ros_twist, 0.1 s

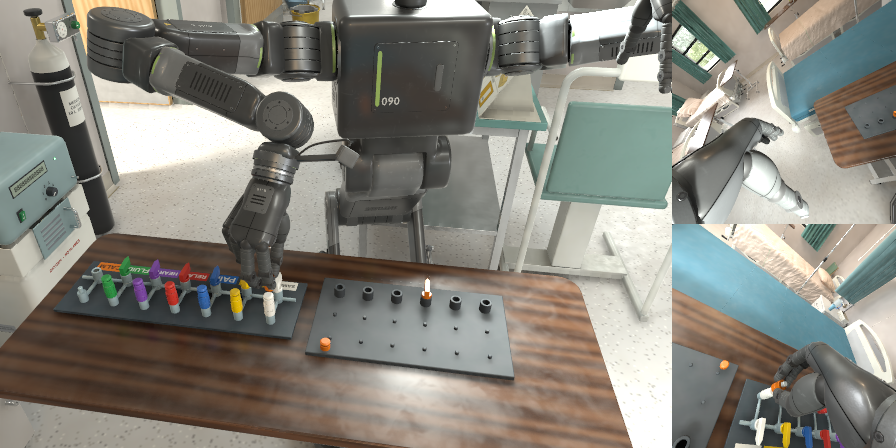R 459 -280 975, 0 0 -100, 89 -46 0, 7, tips 15 35 124, 24 57 125, 6 57 125, -10 40 58, -21 40 53. L 353 268 1226, 0 0 -100, -100 0 0, 96, tips 15 12 123, 21 -106 124, 4 -106 125, -13 -107 122, -28 -104 102. Base. Camera 1052 -239 1476, -82 8 -57, 9 100 0

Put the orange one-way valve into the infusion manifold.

right_twist: {linear: {x: -0.068, y: -0.257, z: -0.002}, angular: {x: 0.01, y: -0.01, z: 0.05}}
right_gripper: {position: 0.000}
right_thumb: {thumb_x: 0.000, thumb_y: 0.000, thumb_z: 0.000}
right_index: {index_x: 0.000, index_y: 0.000, index_z: 0.000}
right_middle: {middle_x: 0.000, middle_y: 0.000, middle_z: 0.000}
right_ring: {ring_x: 0.000, ring_y: 0.000, ring_z: 0.000}
right_little: {little_x: -0.004, little_y: 0.009, little_z: -0.010}
left_twist: {linear: {x: 0.000, y: 0.000, z: 0.000}, angular: {x: 0.00, y: 0.00, z: 0.00}}
left_gripper: {position: 0.096}
left_thumb: {thumb_x: 0.000, thumb_y: 0.000, thumb_z: 0.000}
left_index: {index_x: 0.000, index_y: 0.000, index_z: 0.000}
left_middle: {middle_x: 0.000, middle_y: 0.000, middle_z: 0.000}
left_ring: {ring_x: 0.000, ring_y: 0.000, ring_z: 0.000}
left_little: {little_x: 0.000, little_y: 0.000, little_z: 0.000}
cmd_vel: {linear: {x: 0.000, y: 0.000}, angular: {z: 0.00}}
